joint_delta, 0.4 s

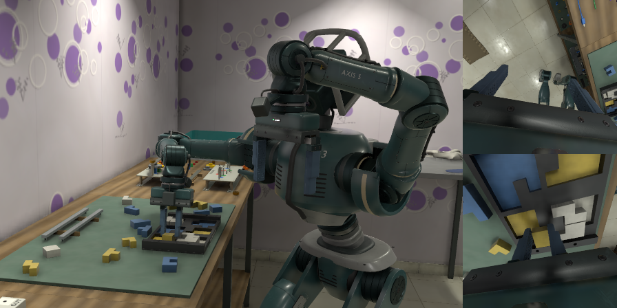R joints 87 67 -83 128 -92 86 21, 374 -234 46, 12 9 -99, -65 76 0, 28. L joints 142 33 -131 66 131 -101 21, 501 293 306, 0 0 -100, 0 -100 0, 110. Torso joints 262. Base. Camera 1152 890 499, -65 -74 -17, -75 66 3

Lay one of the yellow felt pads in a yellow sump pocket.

R501477495479510522497496 L500500500499500500500500 B500500500
